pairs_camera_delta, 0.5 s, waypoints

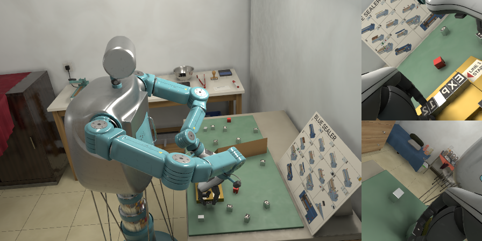R 112 327 1208, 10 87 48, -99 8 7, 10, tips 15 28 124, 15 64 125, 6 43 74. L 145 241 1335, 11 86 50, -99 9 6, 11, tips 15 -28 124, 15 -64 125, 6 -45 63. Base. Camera 912, -10 -87 -48

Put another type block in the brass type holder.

R: position x=-1 y=-11 z=-5 rotation rx=+0.1 ry=+0.6 rz=+0.3 grip=-10 thumb thumb_x=+2 thumb_y=+19 thumb_z=-6 index index_x=+3 index_y=-18 index_z=-6 middle middle_x=+0 middle_y=+0 middle_z=-5 | L: position x=+11 y=-46 z=-2 rotation rx=+0.0 ry=+0.2 rz=+0.2 grip=+11 thumb thumb_x=+0 thumb_y=+7 thumb_z=+0 index index_x=+0 index_y=-8 index_z=+0 middle middle_x=+0 middle_y=+0 middle_z=+7 | base forward=+0 left=+0 turn_left=+0.0
